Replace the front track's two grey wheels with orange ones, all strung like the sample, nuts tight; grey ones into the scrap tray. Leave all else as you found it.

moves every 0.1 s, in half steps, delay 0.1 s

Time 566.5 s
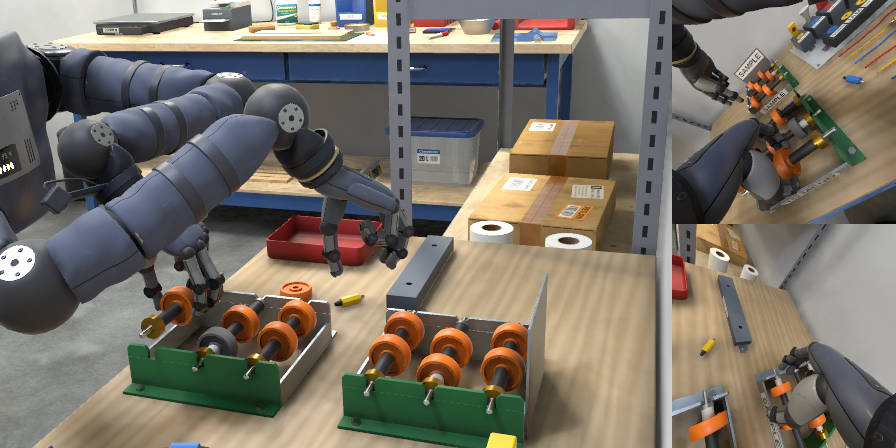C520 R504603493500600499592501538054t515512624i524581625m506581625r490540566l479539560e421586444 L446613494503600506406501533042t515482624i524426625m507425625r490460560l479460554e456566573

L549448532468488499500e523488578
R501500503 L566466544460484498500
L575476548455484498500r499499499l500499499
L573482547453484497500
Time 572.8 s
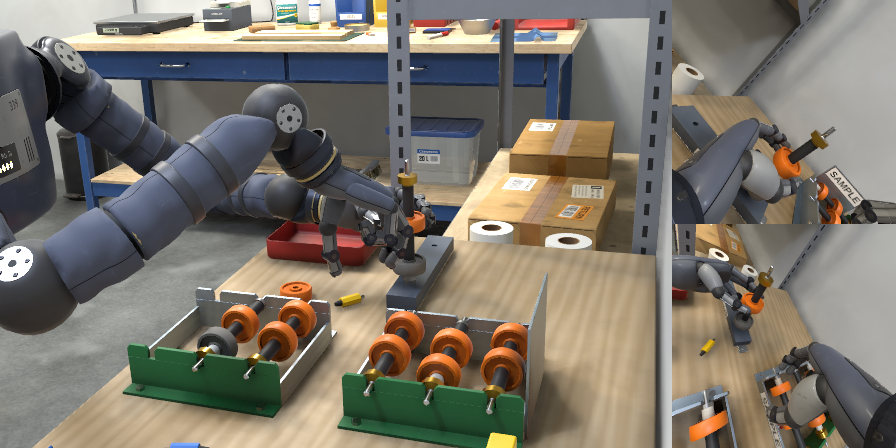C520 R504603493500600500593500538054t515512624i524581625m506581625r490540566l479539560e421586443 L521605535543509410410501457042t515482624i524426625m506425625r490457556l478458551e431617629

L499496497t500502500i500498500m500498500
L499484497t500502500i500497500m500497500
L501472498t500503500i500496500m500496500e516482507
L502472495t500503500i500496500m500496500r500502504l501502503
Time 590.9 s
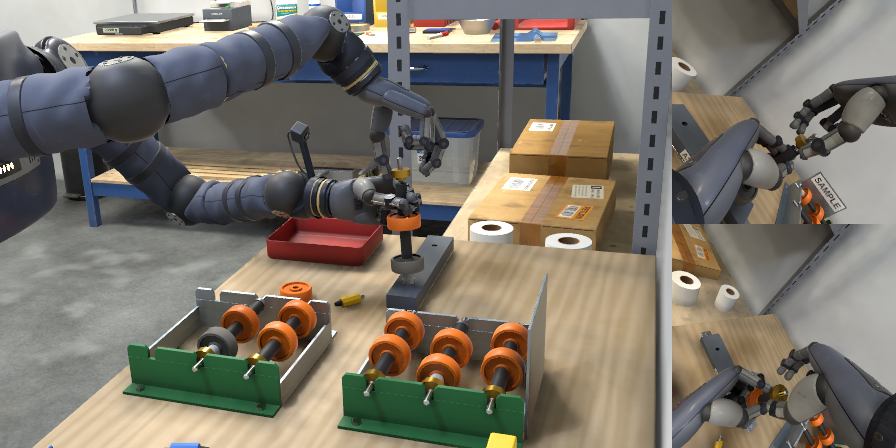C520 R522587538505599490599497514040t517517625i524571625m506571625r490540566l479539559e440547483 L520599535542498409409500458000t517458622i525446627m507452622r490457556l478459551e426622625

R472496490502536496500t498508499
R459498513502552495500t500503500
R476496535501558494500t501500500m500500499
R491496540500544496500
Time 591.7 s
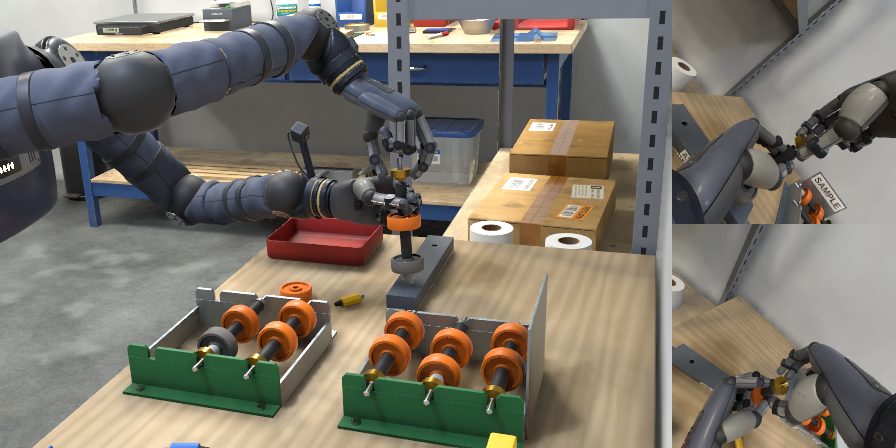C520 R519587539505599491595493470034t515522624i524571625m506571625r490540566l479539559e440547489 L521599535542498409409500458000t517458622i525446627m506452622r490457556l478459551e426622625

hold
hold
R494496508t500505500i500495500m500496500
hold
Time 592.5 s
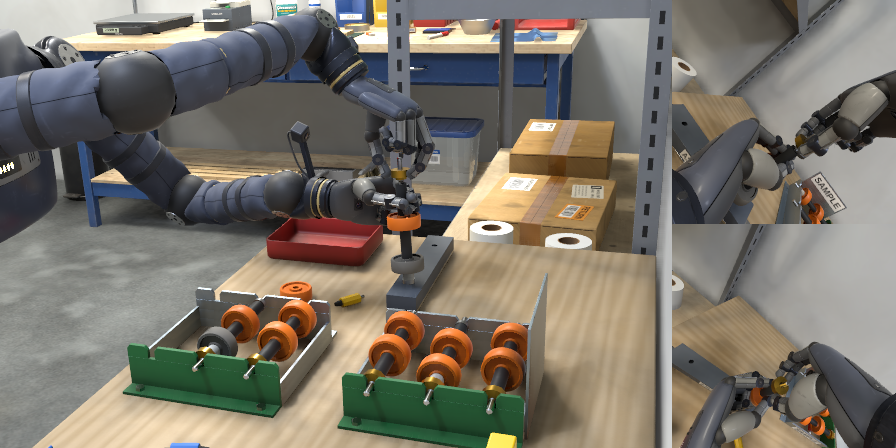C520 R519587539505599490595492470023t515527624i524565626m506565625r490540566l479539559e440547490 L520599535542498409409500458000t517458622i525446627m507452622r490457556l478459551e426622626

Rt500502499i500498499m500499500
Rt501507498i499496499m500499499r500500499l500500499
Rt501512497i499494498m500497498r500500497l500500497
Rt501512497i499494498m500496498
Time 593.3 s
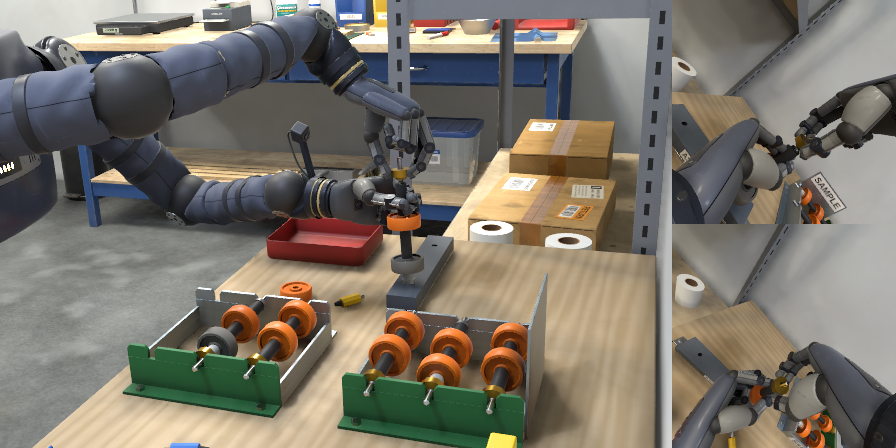C520 R519587539505599490599494491020t514529624i524564625m506564625r490540561l479540555e440547486 L521599535542498409409499458000t517458622i525446627m506452622r490457556l478459551e426622626

R495494507496406509500
R495494507496406509500r500501497l500500498
R496494509497412507500
R496494509496420505500
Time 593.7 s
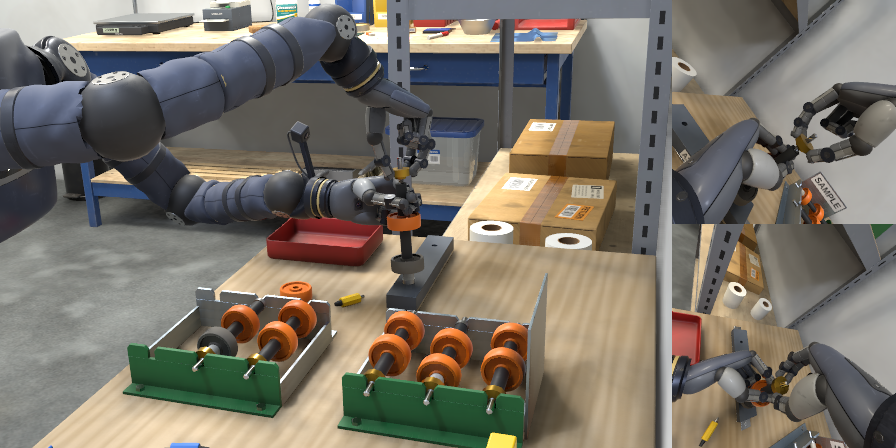C520 R519587538504599490582503557020t515529624i524564625m506564625r490541558l478541553e439551477 L521599535542498409409500458000t517458622i525446627m506452622r490457556l478459551e426622626

R494492508496432505500i499493499r500501499l500501499
R493490510497456503500e504494530
R493488510497478501500e501484518
R494486508t502509498i499495498r500501499e500484509
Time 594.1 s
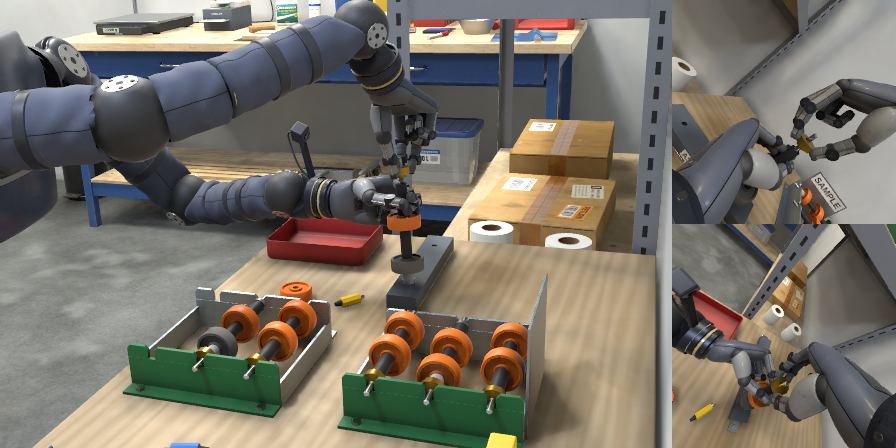C520 R519586539505599490551506586020t515529624i524564626m506564625r490542557l478541552e440552482 L521599535542498409409499458000t517458622i525446627m507452622r490457556l478459551e426622626

R494488508t502507498m500498499e497492501
Re500494500
Rt501507499i499495499
R494494508
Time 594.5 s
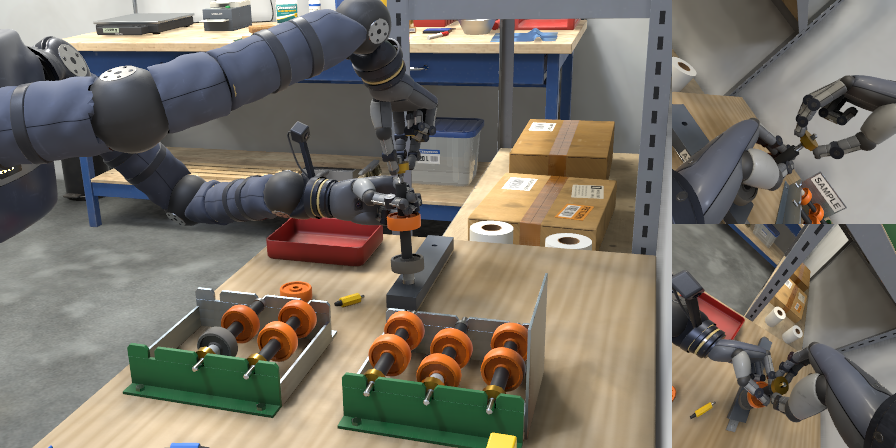C520 R519585539505599490550506586021t515528624i524564625m506564624r490542556l478542551e440550483 L521599535542498409409500458000t517458622i525446627m506452622r490457556l478459551e426622626

hold
hold
R493472510 L491500526t503469482i493523489m498511492
R491450511 L492500523t501486494i497510496m499505497
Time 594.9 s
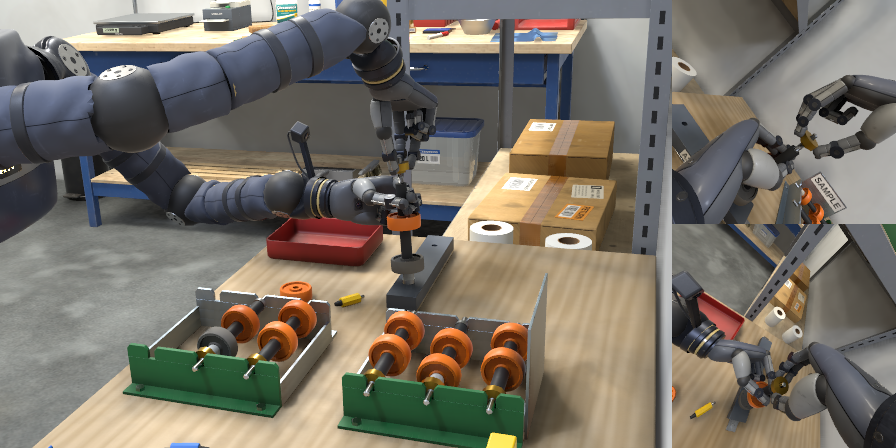C520 R519584539505599490550506586021t515528624i524564626m506564624r490542556l478542551e440550483 L521599535542498409409500458000t517458622i525446627m506452622r490457556l478459551e426622626

R488444508500504500500e495466502 L494498519t500501500i500499500m500499500
R487456494500512500500 L495498515t500502500i500498500m500498500
R482496466503526499500 Lt500502500i500497500m500498499
R474540440504542500500 Lt500502499i500497500m500499498
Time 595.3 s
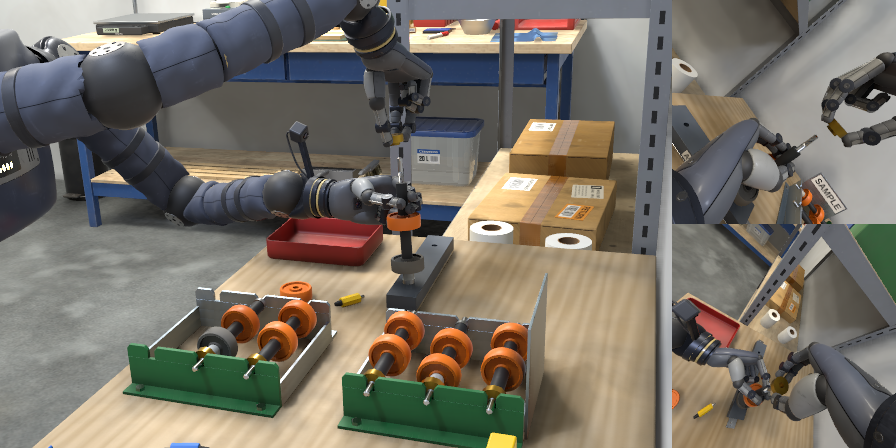C520 R517574538505599490556506583021t515528624i524564626m506564624r490542556l478542551e439544482 L520599536543497410410500457003t517463623i525444627m507446625r490457556l478459551e426623625

R467566426506550501500t501509498 L490500522t499509500i500486500m500492499r500501504l500501502
R462574433506550501500t501510497i499494498m500497499e466518398 L482500540503500499500t498520500i499483498m500481499l501502505
R458576451506550501500t501511497i499493498m500496499e464514417 L483496549514506502500t498522500m500480498r500502507l500501504
R458578462506552501500e471520437 L489490545528510506500t499510500i499494499m499488500
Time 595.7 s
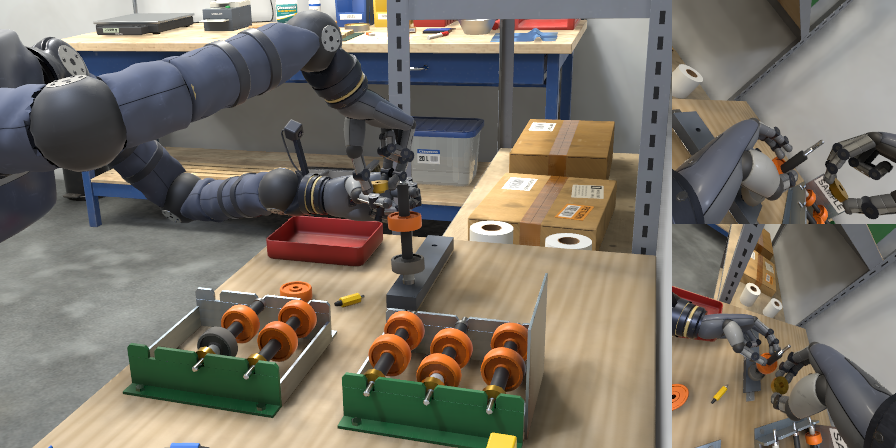C520 R509589523502600493582503557021t515529624i524565626m506564624r490542556l478542551e434549458 L518599542542500409409501458034t516478624i524429626m507431624r490458560l478460555e423623630

R467588477506552501500 L497488536539512511500t500499501m499498501r500499503l500500502
R475596491506552501500 L504490526545514513500m499503502r500500502
R481602505506548501500 L507490525545514511500r500500502l501500502
R485600513504542500500t500508498i499494498m499497499l500500499 L506490527545514511500
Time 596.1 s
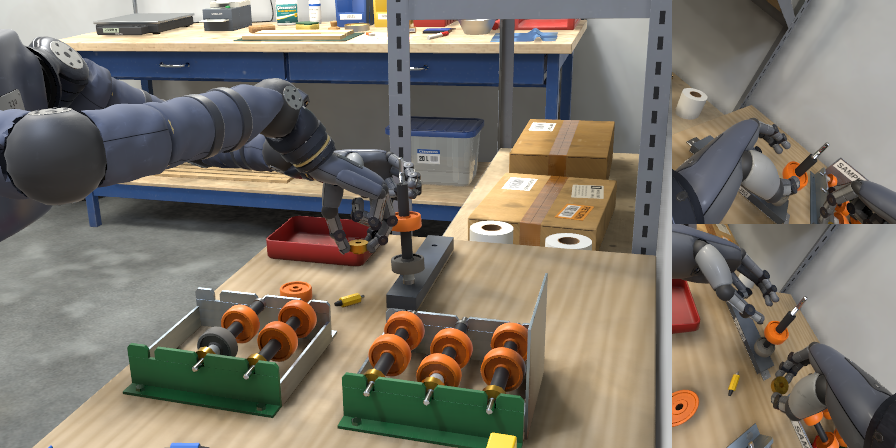C520 R503609519500600498598500521020t515529624i524565626m507564625r490542556l478542551e430555449 L517598549533530410406505467042t515482624i524425625m506425625r490459564l478460557e432601648

R491590511502528501500t500507498m500498499e512540523 L505488524545514511500r500501501l501500501
R497574507502512501500 L506488522545514511500l500500501
R499552502i499495499l501500500 L505490519545514513500
R500532500m500498500 L504490517545516513500l500501501
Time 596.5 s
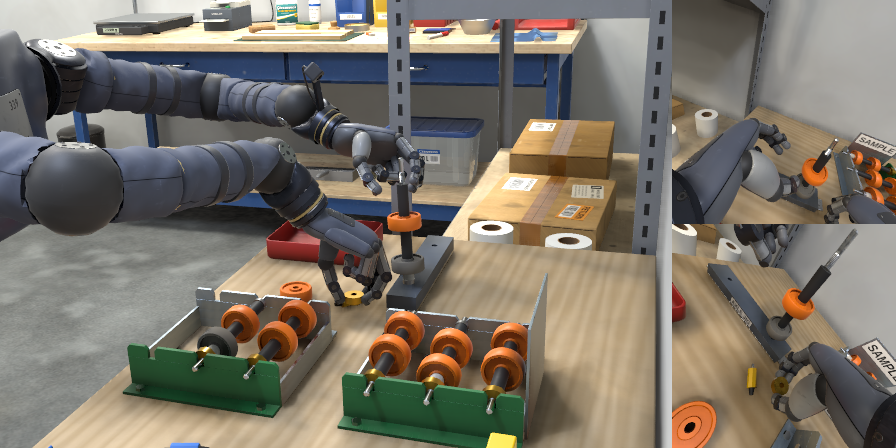C520 R501628521499600500600501504021t515528624i524564625m507564625r490543556l478542551e432564453 L518597555520561423402506479041t515481625i524425625m506426626r490460566l478460559e439580654

R500514500 L504488517545516511500e527438483
L504490517545514511500
L503492514537512510500
L500494509527510508500
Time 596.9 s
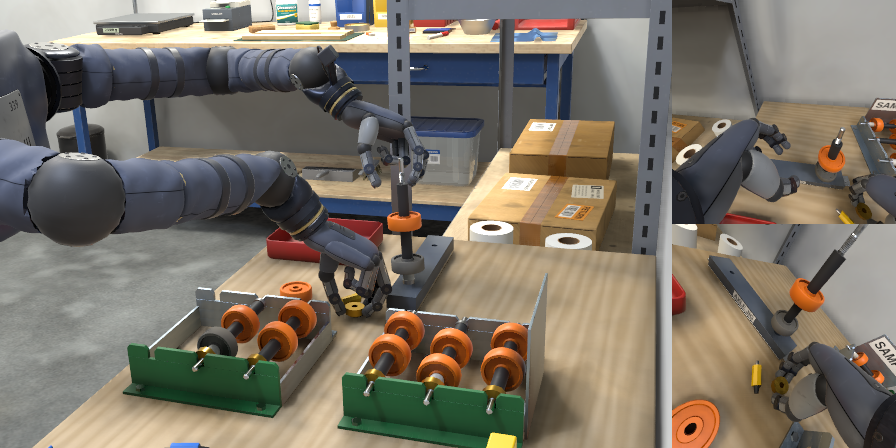C520 R501631521500600500600500504021t515529624i524565626m507564625r490543556l479542551e432567453 L518596560506584446400502491041t515481625i524425625m506426626r490460566l478461559e444567651

L500496504514506502500
L501498503504502500500
L500500500
hold
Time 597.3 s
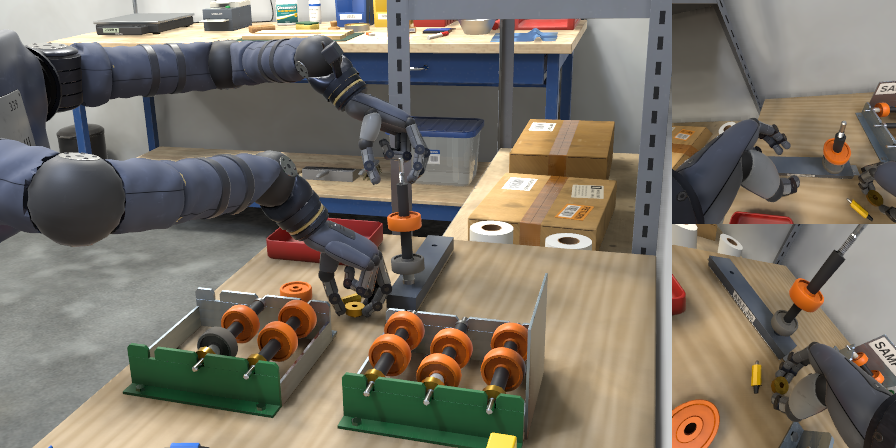C520 R501631521500600500600500504021t515529624i524565626m507564625r490543556l479542551e432567453 L518596561502589455400500495041t515481625i524425625m506426626r490460566l478461559e446564648

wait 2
R501500498
R502500495
R503502493 L501500498
hold
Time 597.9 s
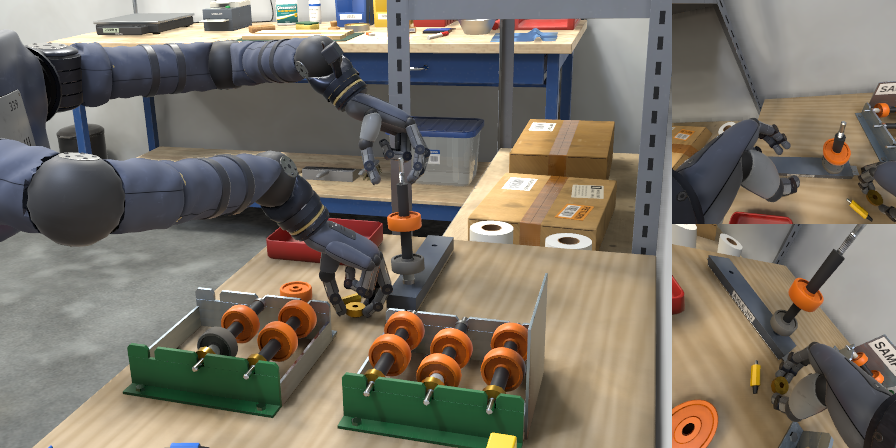C520 R501631520500600500600500504021t515529624i524565626m507564625r490543556l479542551e432567453 L518596561502589454400500495041t515481625i524425625m506426626r490460566l478461559e447564648

hold
R500500500
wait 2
Lt500502500i500497501m500502499
Lt500510501i498488502m499515490
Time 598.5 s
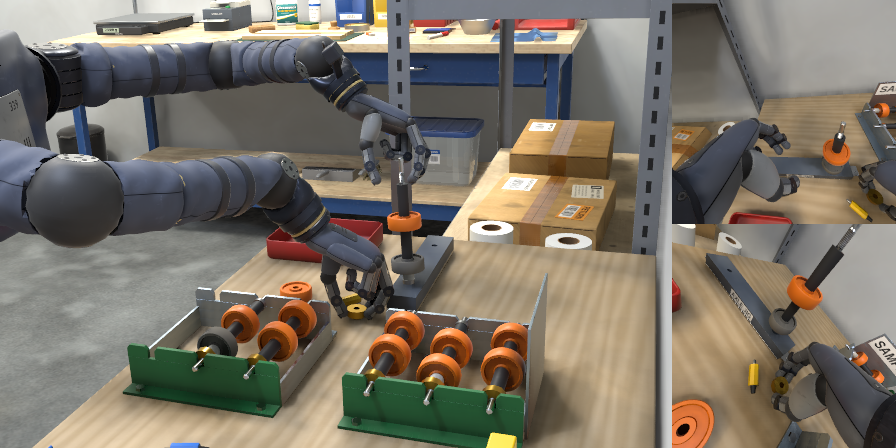C520 R502631520500600500600500504021t515529624i524565626m507564625r490543556l479542551e432567453 L518596561502589454400500495041t515481625i524425625m506426625r490460566l478461559e447564648

Lt499521501i495477501m499525474
Lt500526499i495476498m500526460
Rt501507499m499497499l500500501 Lt500520497i493484496m501513463
Li496493497m501505481
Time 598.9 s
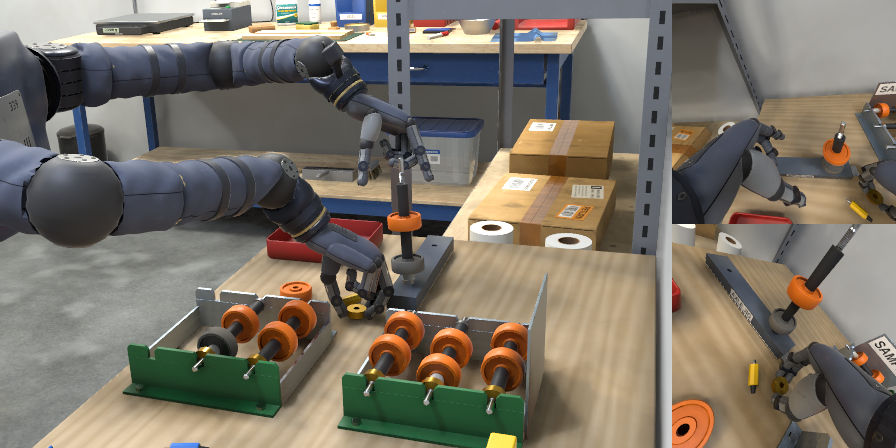C520 R502631520500600500600500504021t515529624i524565626m506564625r490543556l479542551e432567453 L518596561502589454400500495064t515506625i519399626m506455589r490460566l478461559e447564648

Lm500502493
Lm500500496
hold
hold
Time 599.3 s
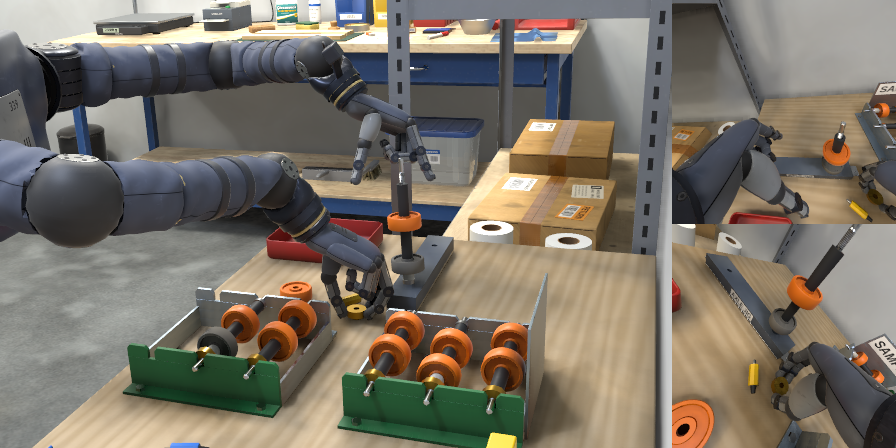C520 R502631520500600500600500504021t515528624i524564626m506564625r490543556l478542551e432567453 L518596561502589454400500495069t515512623i516399625m506457575r490460566l478461559e447564648

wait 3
R500500500i500496499 L500492470496500498500t500495501i499500500
R500502500t500503499i500498499m500499499 L503484438491500496500t500485501i499509500
Rt500499500i500501500m500501500 L504486421489500495500t500484501i500510500
R499496497t500498500i500502500m500502500 L506492417492500494500t500488500i500510499
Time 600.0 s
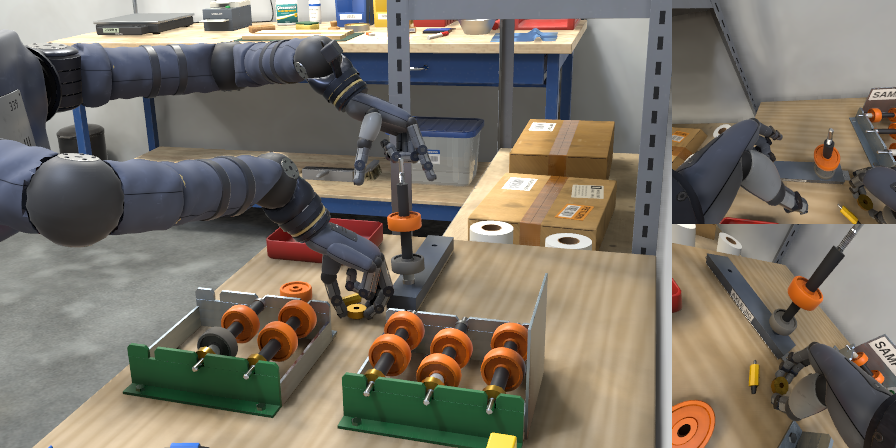C520 R502632520500600500600500504021t515528624i524565626m506564625r490543556l478542551e432568453 L519594554504587451400501495061t515505624i515402626m506456574r490460566l478461559e449565644

R500474500t500497500i500503500m500503500 L503500429t500488500i500510500e523502453
R503448497503502499500t500496500i500504500m500504500 L500506450t500487500i500512500e516500463
R515428480513506499500t500491500i500509500m500509500r500498502l500499502 L500504476t500488500i500512500e508500482
R532416462527510499500t500485500i500516500m500516500r500498506l500499503 L501502494t500490500i500512500
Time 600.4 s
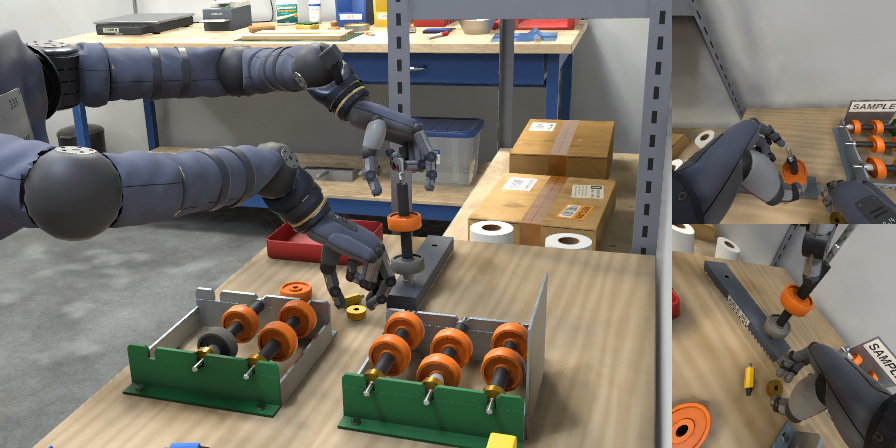C520 R502626520500600501600500504028t515525624i524568626m506568625r490543556l478542551e431564452 L520593539506585448400504495036t515488624i515418626m506456574r490460566l478461559e454566634

R548412445538514497500t500485500i500515500m500516500 Lt500492500i500505500
R554414436545516498500l501498503e473490458 Lt500499500i500505500
R546430444539514500500m501504500r500500502l501498503e477496468 L498500499t500498500
R536448459529512498500r500500502l501499503e486496481 Lt501492498i501511498m500500499l501500499
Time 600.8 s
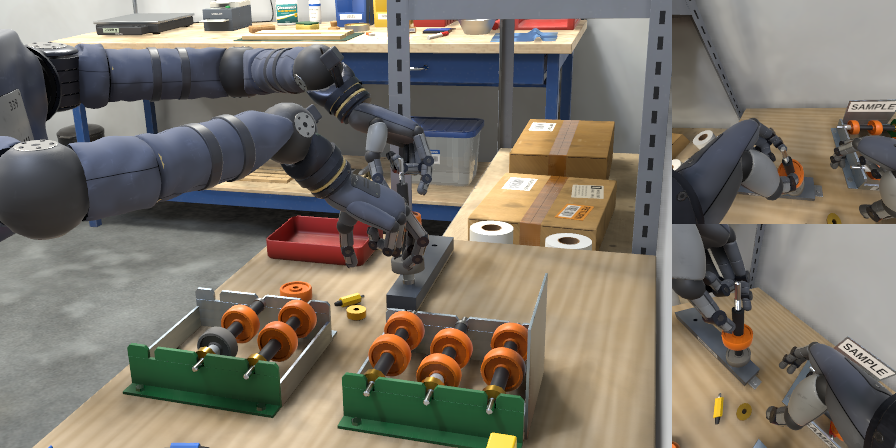C520 R512607510502596527600500493061t514509625i524585626m506585625r490540562l478540555e426561443 L520594538506585448400504495021t515478624i515427626m506457574r490460566l478461559e455566633

R518474479516506498500r500500502e493500490 Lt500498500i500502500m500500501l501500500
R505490493r500500502l500500502 Lt501492498i501509498m500500499r500499499l500500499
R500500500r500500502 Lt499503501i499496501m500500501r500500501l500500501
Lr500500501
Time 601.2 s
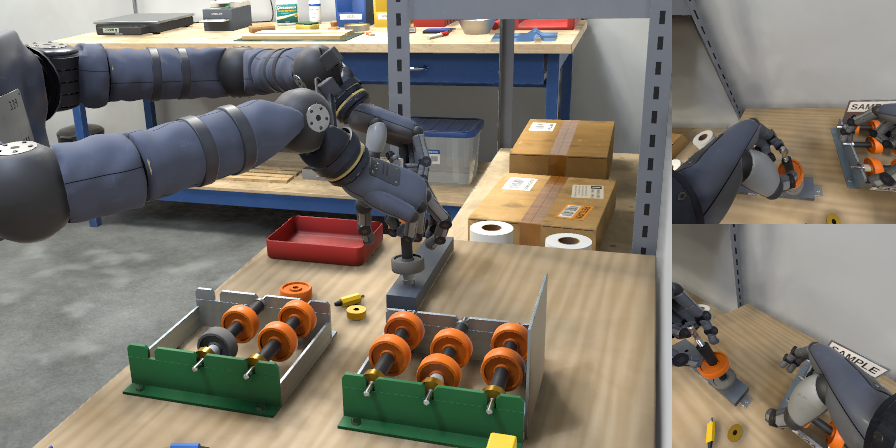C520 R516600505504591540599500488064t514507624i524586626m507586625r490540564l479539558e424561440 L520594538506585448400504495013t515473624i516434625m506457574r490460565l479461559e455566633

Rl500500501
hold
hold
R499502502
hold
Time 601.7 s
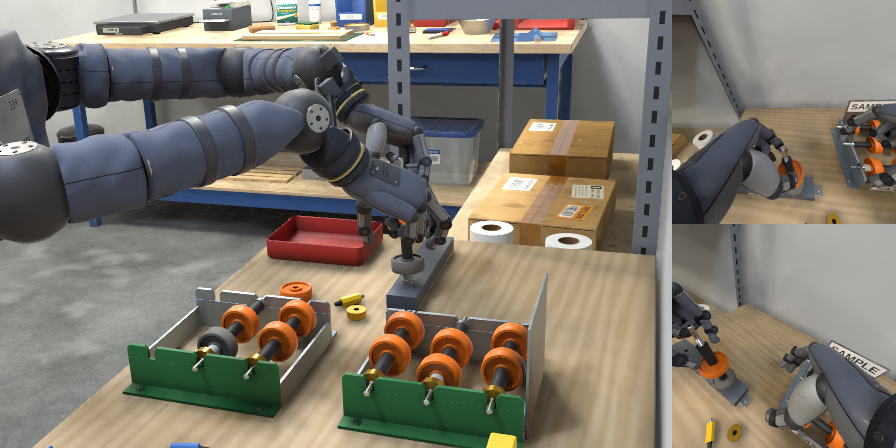C520 R517600505505591540599500488064t514507624i524586626m507586625r490540566l479539559e424561440 L520594538506585448400504495018t515476625i515430626m506457575r490460566l479461560e455566633

hold
hold
L499500502497500501500t500494500i500506500
hold
Lt500494500i500507500
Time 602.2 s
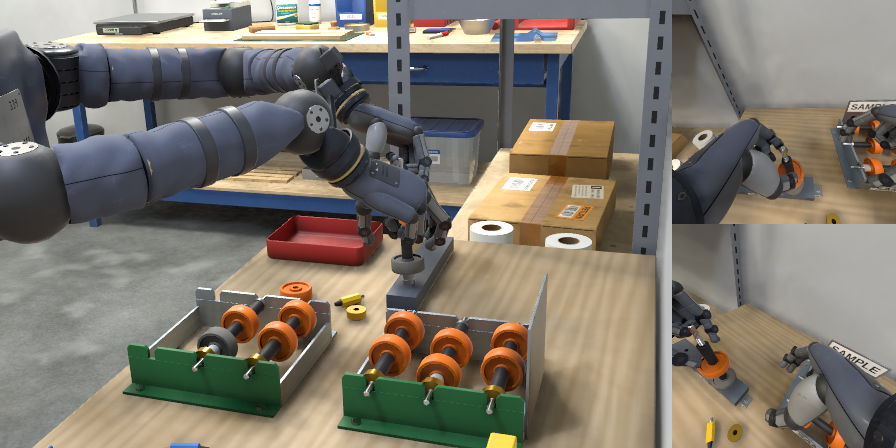C520 R516600505505591540599500488064t514507624i524586626m507586625r490540566l479539560e424561441 L520594538506585448400504495016t515475625i515432626m506457575r490460566l479461560e455566633

Lt500495500i500507500
Lt500496500i500507500
Lt500495500i501507500
Lt501497499i501504499
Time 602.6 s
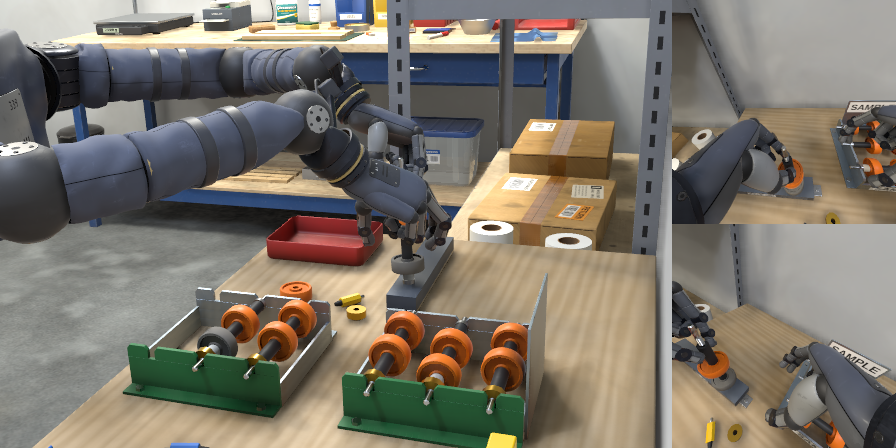C520 R516600505505591540599500488064t514507624i524586626m507586625r490540566l479539560e424561441 L520594538505585447400503495005t515468625i515440626m506457575r490460566l479461560e455566633

Lt501493498i501507497m500500498r500500498l500500499
Lt501489496i502511495m500500497r500500497l501500497
L501498498502498501500t501488496i502512496m500500497r500500497
L504494491507498503500m500500497r500500497l501499497
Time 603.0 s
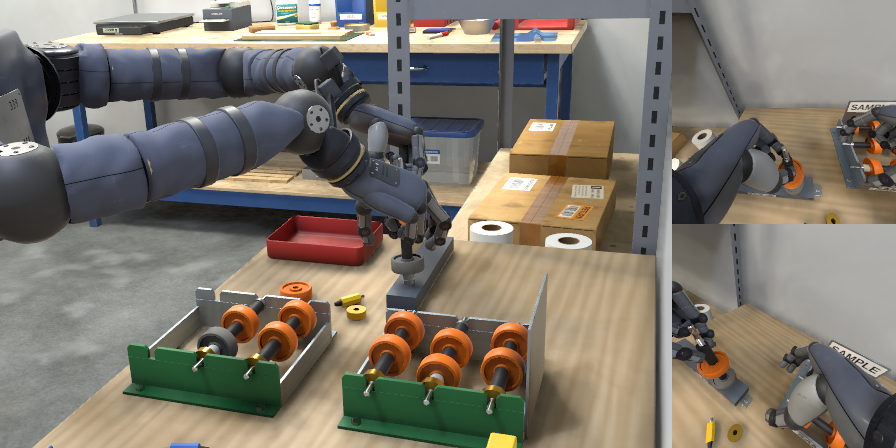C520 R517600505505592540599500488064t514507624i524586626m507586625r490540566l479539560e424561441 L520594538505585447400503495003t515467624i516442625m506457573r490460565l479461559e455566633

R500500504 L507484484513500506500m500500497r500500497
R505502528 L505458483511502505500t502489497m500500497r500500497l501500498
R510506557 L503432488505500502500m500500497r500500497l500500498
R513508580 L501416498
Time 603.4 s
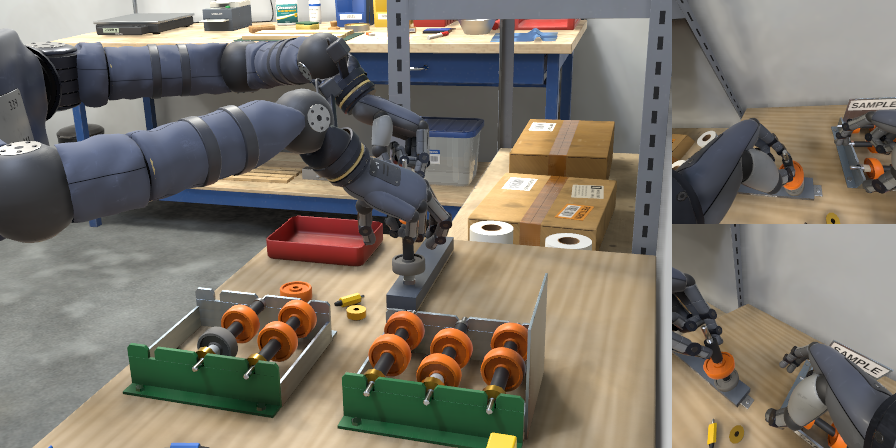C520 R517600507505591540599500488064t514507624i524586626m507586625r490540566l479539560e425561442 L521589535503588453400500495003t514467624i516442626m506456569r490460561l479460555e457562628

R515510590 L501414503m500500497r500499497l500499498e504454486
R513510580 L499428502e500456491
R508508562e523500547 L498446499m500500497r500499498l500499498e499468493
R505508548e517496536 L498458504502502501500e500482496
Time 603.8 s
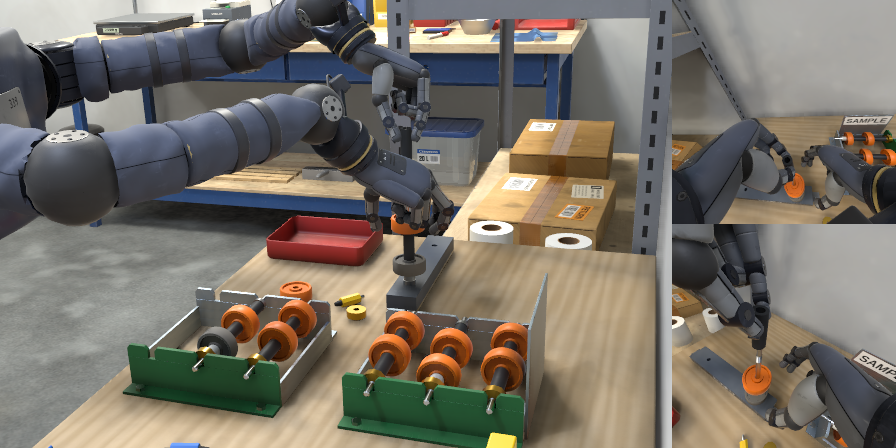C520 R520602525504592540599500489064t514507624i524586626m507586625r490540566l479539560e433562454 L521572535503589454400500494003t514467624i516442626m506456566r490459558l479460553e458552625

R507502540 L498468514
R502506525 L490522542500504500500t503489497m500499498r500499499l500499499
L486572566498508499500
L483604573500510500500
